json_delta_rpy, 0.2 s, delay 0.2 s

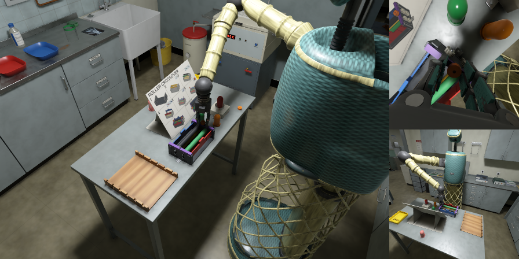R 549 -70 106, -1 1 -100, -97 -25 1, 35. Base. Camera 134 951 1105, 30 -65 -70, -91 -42 0

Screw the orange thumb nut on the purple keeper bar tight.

{"arm": {"position": {"x": 0.2, "y": -0.3, "z": -0.5}, "rotation": {"roll": 0.2, "pitch": -0.4, "yaw": 22.3}}}
